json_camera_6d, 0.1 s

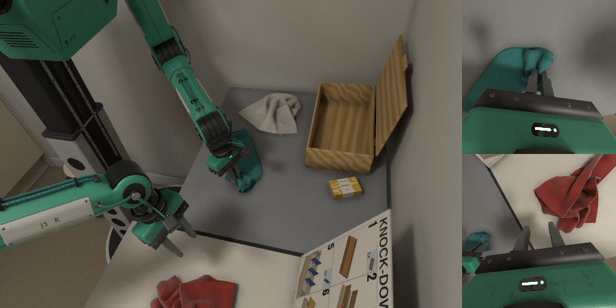R -104 196 723, 41 68 61, -53 72 -45, 40. L 15 75 995, 31 70 64, -68 64 -37, 8. Camera 1616, -13 -68 -72
{"right": {"position": [-0.104, 0.196, 0.723], "rotation": [0.743, 0.142, -0.654, -0.532, 0.717, -0.450], "gripper": 0.040}, "left": {"position": [0.015, 0.075, 0.995], "rotation": [0.670, 0.319, -0.670, -0.675, 0.636, -0.373], "gripper": 0.008}}

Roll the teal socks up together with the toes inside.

{"right": {"position": [-0.104, 0.196, 0.723], "rotation": [0.743, 0.141, -0.654, -0.532, 0.717, -0.450], "gripper": 0.040}, "left": {"position": [0.017, 0.061, 0.986], "rotation": [0.728, 0.265, -0.632, -0.667, 0.487, -0.564], "gripper": 0.005}}
